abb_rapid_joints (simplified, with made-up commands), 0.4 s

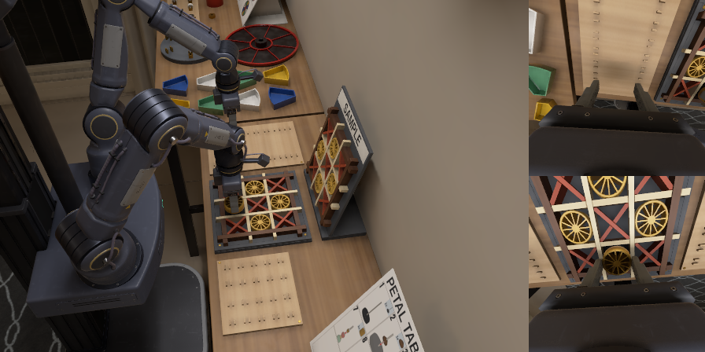R joints -32 42 3 108 -27 46 56, 379 7 56, 0 0 -100, -2 -100 0, 53. L joints 4 16 0 112 -25 53 13, 401 274 112, 0 0 -100, 4 -100 0, 64. Torso joints 433. Base. Camera 372 -904 1073, 7 69 -72, 99 -13 -3
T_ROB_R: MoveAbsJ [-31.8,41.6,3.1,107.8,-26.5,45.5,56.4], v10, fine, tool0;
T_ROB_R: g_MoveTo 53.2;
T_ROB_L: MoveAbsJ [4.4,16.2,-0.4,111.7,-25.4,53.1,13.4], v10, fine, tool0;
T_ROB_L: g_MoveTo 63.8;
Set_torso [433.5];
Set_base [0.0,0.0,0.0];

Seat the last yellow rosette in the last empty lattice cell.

T_ROB_R: MoveAbsJ [-32.1,42.7,2.1,108.0,-26.5,44.0,58.2], v30, fine, tool0;
T_ROB_R: g_MoveTo 43.6;
